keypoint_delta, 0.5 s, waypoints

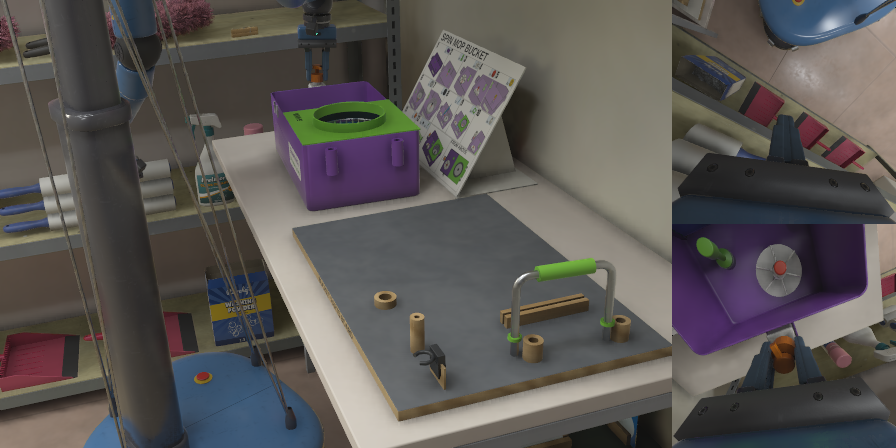R -78 515 1976, -7 100 -2, -100 -7 -6, 30. L -596 816 1904, 0 100 0, -78 0 -63, 0. Base. Camera 1487, -2 43 90, 100 6 0

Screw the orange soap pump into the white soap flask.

R480505498504495500564505504 L500500501500501499500501499 B500500500
